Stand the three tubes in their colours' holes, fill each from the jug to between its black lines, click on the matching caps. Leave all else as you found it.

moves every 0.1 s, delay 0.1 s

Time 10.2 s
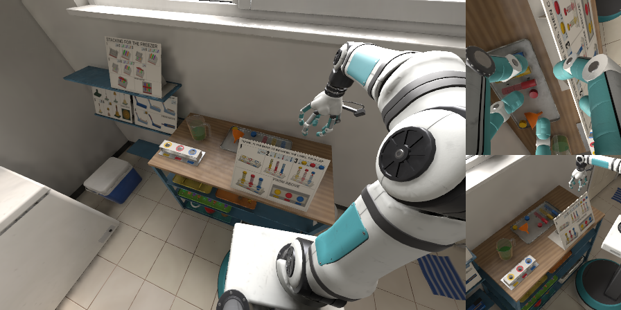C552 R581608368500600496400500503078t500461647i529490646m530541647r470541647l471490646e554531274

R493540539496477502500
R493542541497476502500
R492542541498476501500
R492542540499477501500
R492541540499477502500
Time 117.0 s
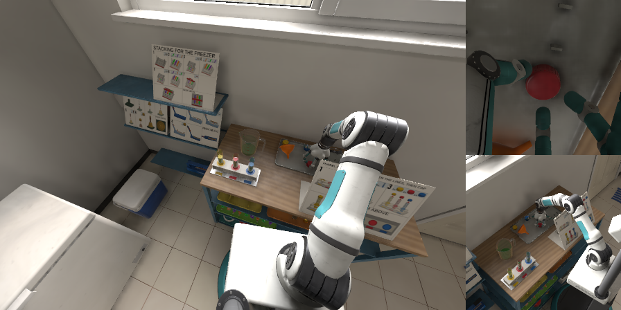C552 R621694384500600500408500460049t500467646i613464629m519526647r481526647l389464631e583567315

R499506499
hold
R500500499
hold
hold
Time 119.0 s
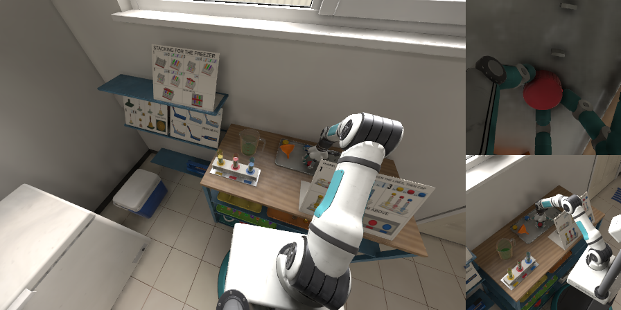C552 R621698384501600500408500460037t500473647i613464629m515521647r484521647l389464631e583569316

R500499500t500532478i494502505m483477482r517477482l506502506
Ri494502505m483476483r517476483l506502505
Rt500530480i494502505l505502504
Ri494502505l504502503
Ri494502504
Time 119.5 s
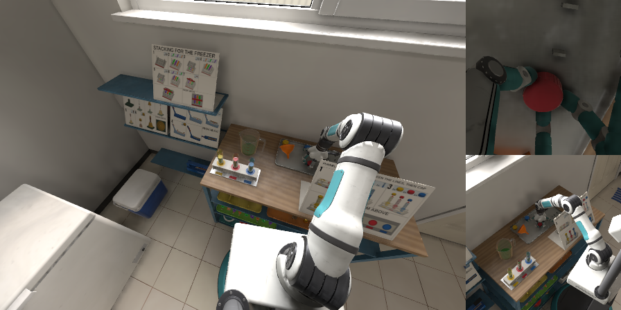C552 R621698384501600500408500460033t500476645i605466636m514520646r485520646l397466637e583569316

Ri494502504r517476483
R500498499i494502504l503501502
R500495499i494502504l503501502
R498490499
R496482498
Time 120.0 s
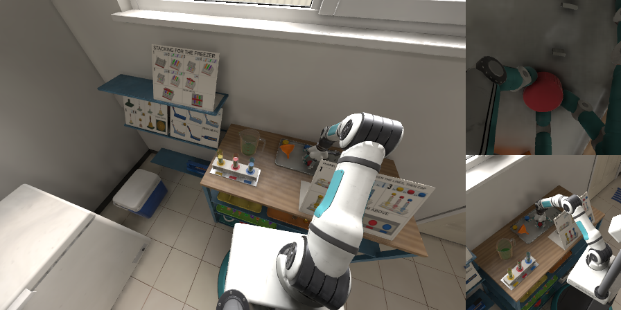C552 R621697384501600500408500460033t500476645i596469642m514520646r485520646l401468641e583569316

R490473498
R481466497500501501500
R470463496499502501500
R459462495499502500500
R453462494500502500500
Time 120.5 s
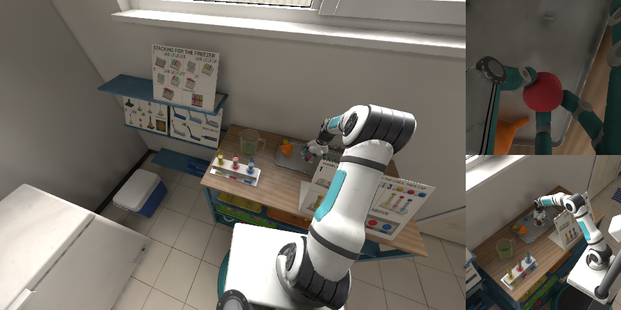C552 R612683383500600500408500462033t500476645i593470644m514520646r485520646l402469641e577558311

R451463493500502500500
R451465493500502501500
R450468494
R449472494500500500500
R447477493
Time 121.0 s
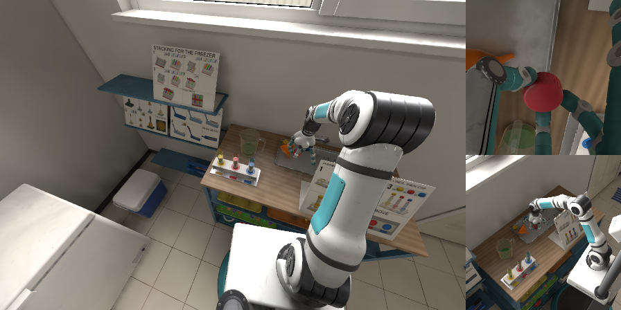C552 R583662381501600500406501465033t500476645i593470644m514520646r485520646l402469641e559542297

R445482493500499501500
R443486493499498501500
R442489493498498501500
R442490493499497501500
R442489493500497501500
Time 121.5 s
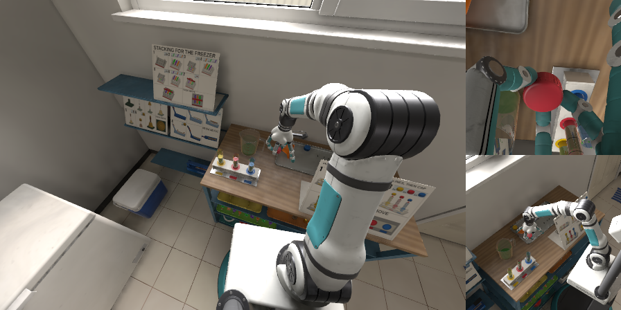C552 R555654378501600499407501463033t500476645i593470644m514520646r485520646l402469641e550538292

R441488492500497501500
R440488492
R441489492500498501500
R446490493500497501500
R454491494
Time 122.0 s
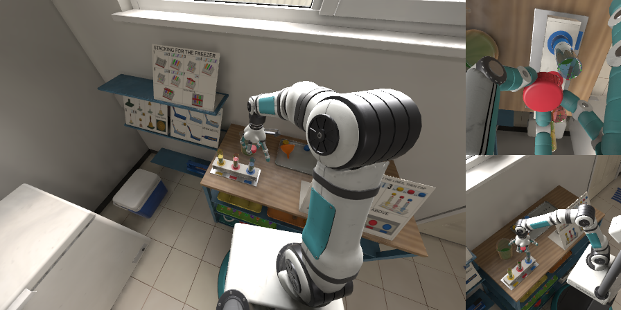C552 R521649375501600499409501458033t500476645i593470644m514520646r485520646l402469641e540537288

R466493495501499501500
R479495496501499501500
R489497497
hold
R500499499500500501500
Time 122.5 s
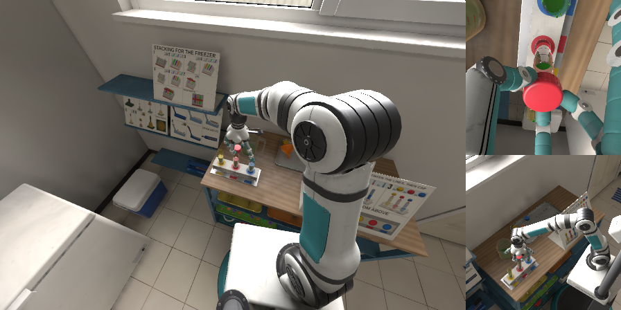C552 R505646374501600500410501456033t500476645i593470644m514520646r485520646l402469641e535537288

Rt500529481m484475482r517476482l501500501
hold
hold
Rl498499498
R502498499
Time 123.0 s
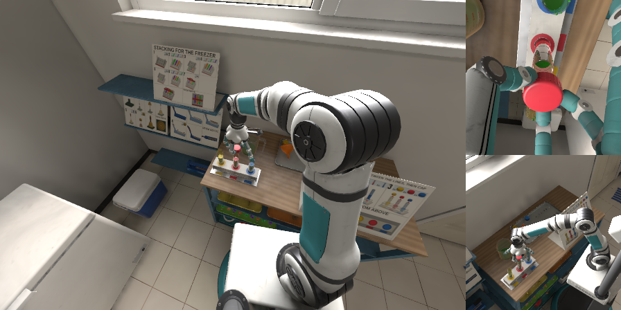C552 R504646374500600500410500456033t500476645i593470644m515520646r486520646l403469642e535537288

hold
hold
hold
R501506499
R500513499501500501500
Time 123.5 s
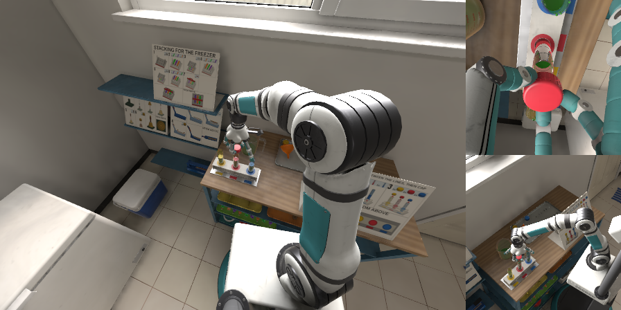C552 R505646374500600500410500456033t500476645i593470644m515520646r486520646l405469643e535537288

R500519498501500502500
R500522498501500502500
R500517499
R500509499500500501500
R501504498
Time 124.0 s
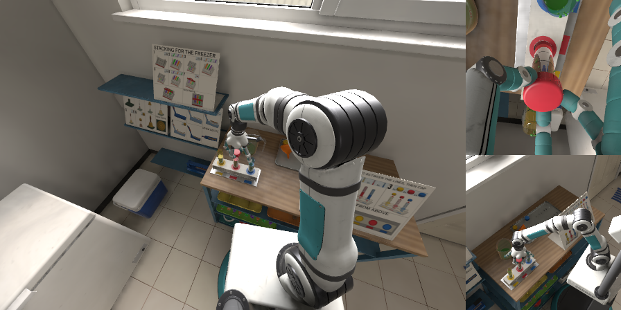C552 R504655374498600501410498456033t500476645i593470644m515520646r486520646l405469643e534539291

hold
hold
hold
R501500499
R501502499
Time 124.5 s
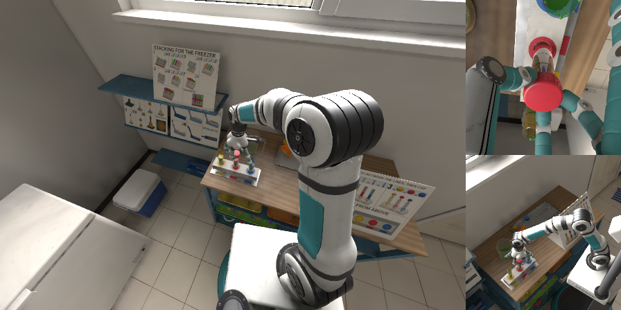C552 R504657374497600501410498456033t500476645i593470644m515520646r486520646l405469643e534539292

R501504499
R501504499
R501504499
R500504499
R500505499
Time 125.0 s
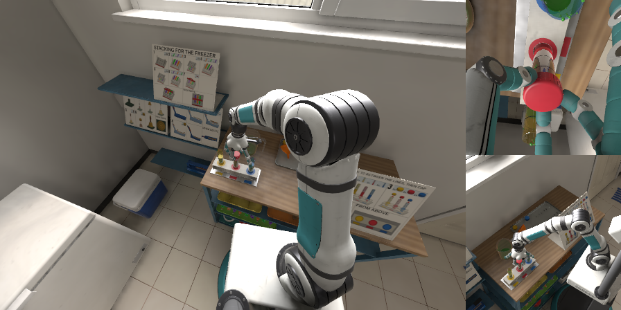C552 R504659374497600501410498456033t500476645i593470644m515520646r486520646l405469643e534540293

R501505499t500529482r516475482
R501506498
R501508498
R501510499
R501512498t500530480m483477483r517477483
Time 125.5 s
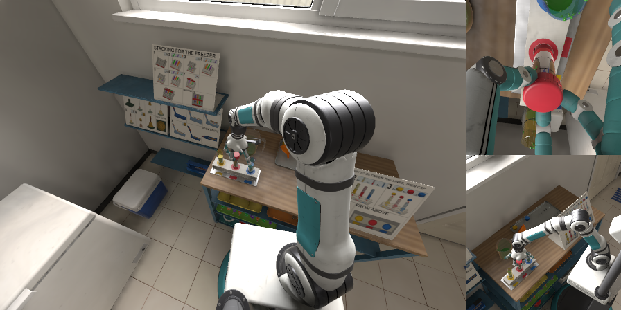C552 R504660374497600501410498456033t500476645i593470644m514519646r486520646l405469643e533541294

R501499499500500500500
hold
hold
hold
R501500498
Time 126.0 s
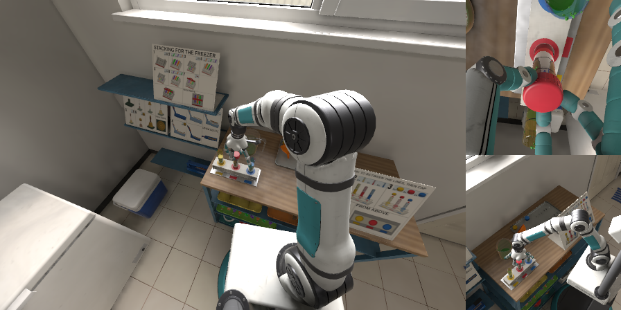C552 R504660374497600501410498456033t500476645i593470644m514520645r486520646l405469643e534540293

R501500498
hold
R501498498
R501497498
R501495498
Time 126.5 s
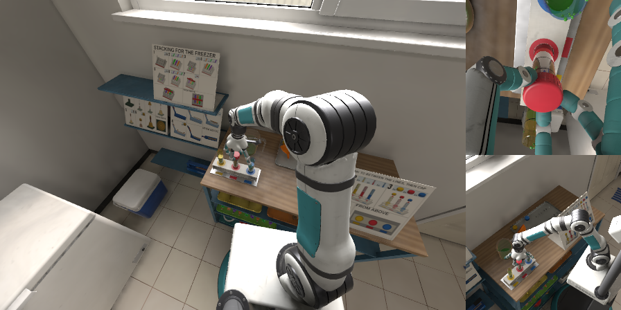C552 R504660374497600501410498456033t500476645i593470644m514520646r486520646l405469643e534540293

R501494498
hold
hold
R501500500
R501501499
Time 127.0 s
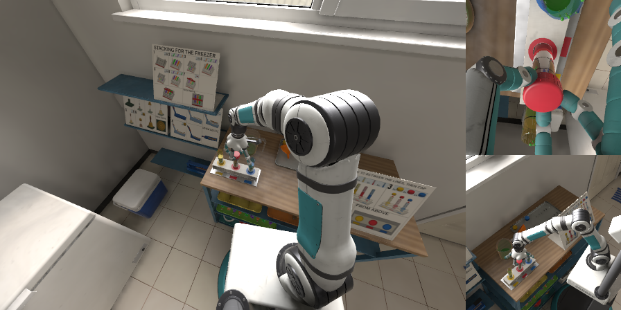C552 R504659374497600501410498456033t500476645i593470644m514520646r486520646l405469643e534540293

R501501499
R501501499
hold
hold
hold
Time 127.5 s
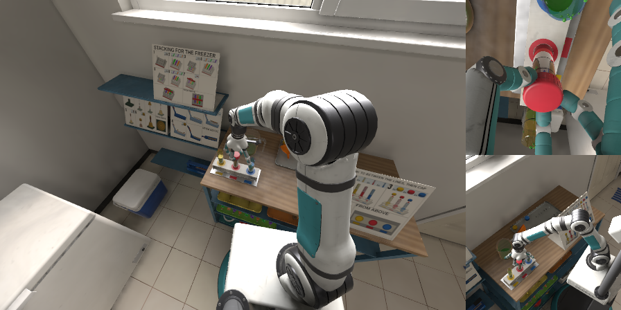C552 R504660374497600501410498456033t500476645i593470644m514520646r486520646l405469643e534540293

Rt500516492m491487493r509487493l497499498
R501498498t500500499m500499500r500499500l499500500
Rt500499500m500501500r500501500
hold
Rt500501499m500501499r500501499
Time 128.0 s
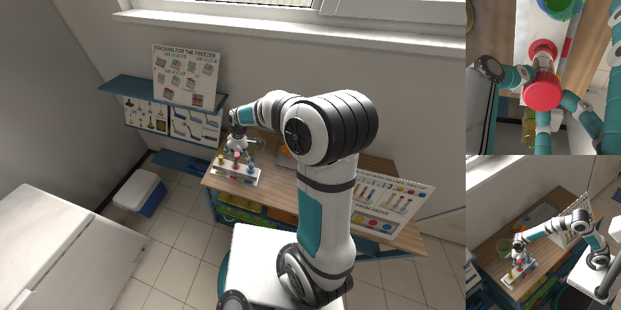C552 R504660374497600502410498456037t500473646i593470644m515521646r484522646l405469643e534540293

Rt500500499i501500499m501501499
Rt500496500i504499498m503504500r498504500l497499498
Rm503504500r497504500
Ri506498495m504505501r497505500l499499499
Rt500497500i506498495r497503500l501500500
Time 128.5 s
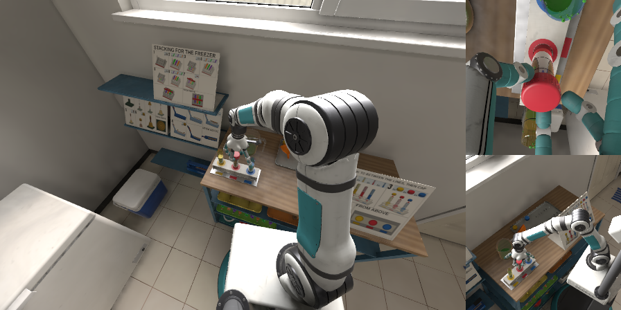C552 R504660374497600501410498456045t500470646i597469642m518525646r482525646l403469642e534540293

Rt500497501i506498495l517505508
Rt500497501i509497493l518506509
Ri508497493l519506508
Rl516505505
Rt500499500i503499497
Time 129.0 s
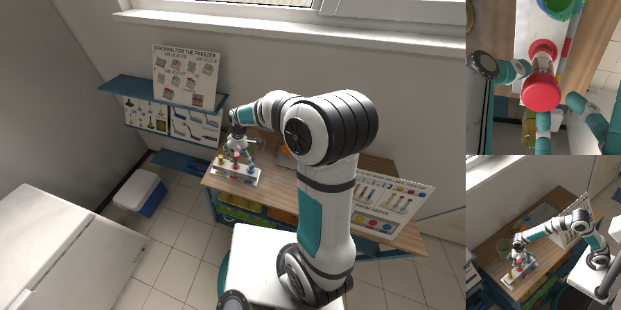C552 R504660374497600501410498456052t500466647i606466635m520527647r480528646l419474650e534540293

Rr500500501l509503502
Rl508503501
Rl507503500
Rl506502500
Rl506502500
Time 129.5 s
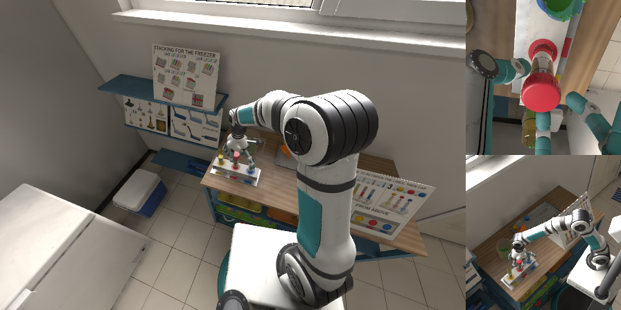C552 R504660374497600501410498456053t500465647i609465632m520528647r480528647l434479653e534540293

Rl507502499
R500498499
R500495499l506502499
R502490499l506502499
R507483501500501500500l506502498
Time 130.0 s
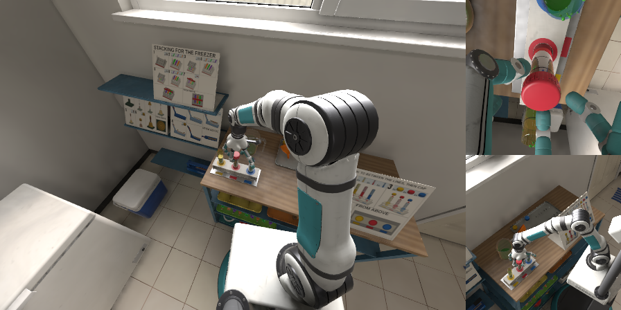C552 R504659374497600501410498456052t500465647i609465632m520528647r480528647l443482652e534540292

R515478504500502500500l506502498
R528477509500504500500l505502498
R540478514500507500500l506502498
R550483519500509500500l506502497
R557489521499509499500
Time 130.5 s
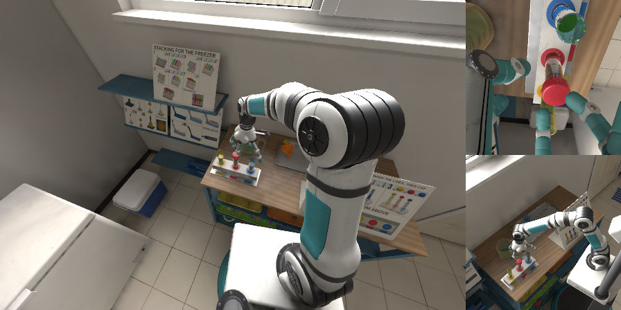C552 R515649378497600502408498462052t500465647i609465632m520528647r480528647l452485649e539538290

R559499521498509499500
R557507520498509499500
R556515520497509499500
R556520520496508499500
R556522520496508499500
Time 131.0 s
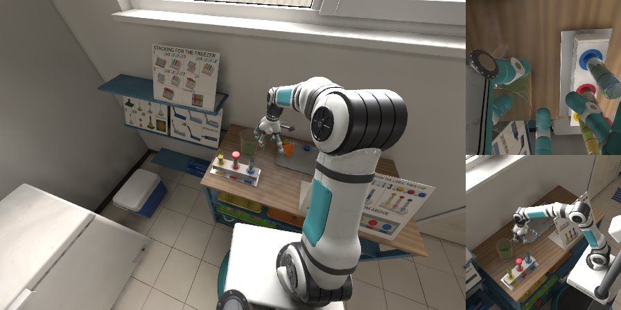C552 R546650389498600498402497478052t500465647i609465632m520528647r480528647l457486647e548542299

R556522519497507499500
R556522519498507500500
R556522519499507500500
R556522519500506499500
R556522520500505499500
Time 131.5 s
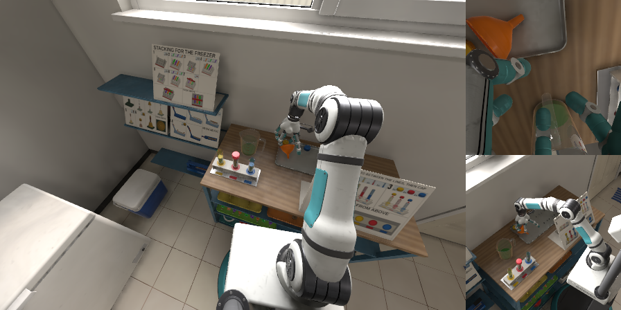C552 R577662400497600492400496493052t500465647i609465632m520528647r480528647l457486647e561556314

R557522520501505499500
R557523520502505499500
R556523520503505499500
R554522519504504498500
R548519516505503497500
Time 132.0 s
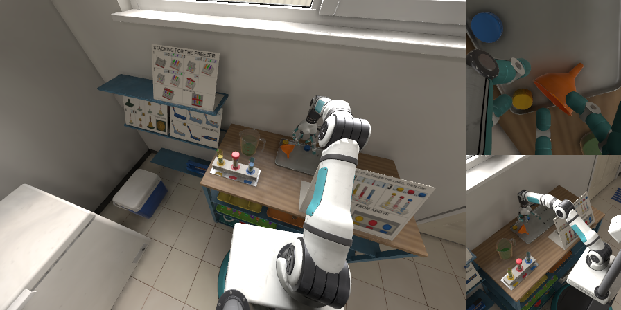C552 R608675411497600493400497502052t500465647i609465632m520528647r480528647l457486647e576578325

R539515513505503498500
R525509509
R514505505502501498500
R505501502
hold
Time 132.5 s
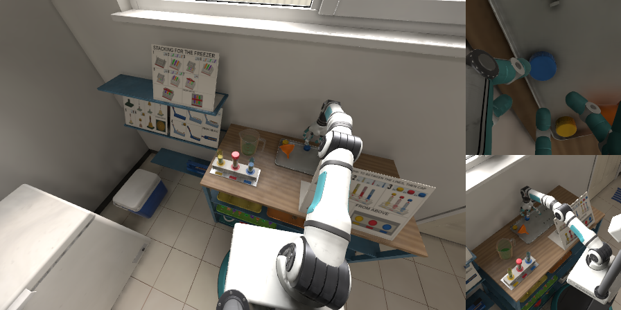C552 R627683417500600499400500507052t500465647i609465632m520528647r480528647l457486647e584596328

hold
hold
hold
R500499499
R500501499
